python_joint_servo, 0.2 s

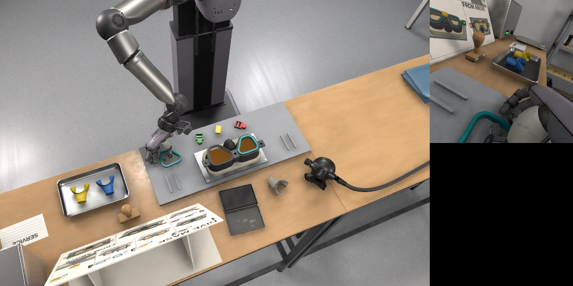R joints 112 58 33 106 40 67 -13, 528 -349 10, 51 3 -86, 7 -100 0, 9, tips 14 24 90, 15 55 92, 6 36 62, -8 34 56. Torso joints 825. Base. Camera 1108 -427 1163, -45 20 -87, 32 94 5
arm.servo_j([1.961, 1.006, 0.583, 1.849, 0.694, 1.164, -0.224])
arm.gripper.move(0.009)
arm.move_thumb(0.014, 0.024, 0.090)
arm.move_index(0.015, 0.055, 0.092)
arm.move_middle(0.006, 0.036, 0.062)
arm.move_ring(-0.008, 0.034, 0.056)
torso.move(0.825)
base.move(0.000, 0.000, 0.000)

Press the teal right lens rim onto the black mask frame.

arm.servo_j([1.954, 1.002, 0.583, 1.842, 0.693, 1.159, -0.221])
arm.move_index(0.014, 0.054, 0.092)
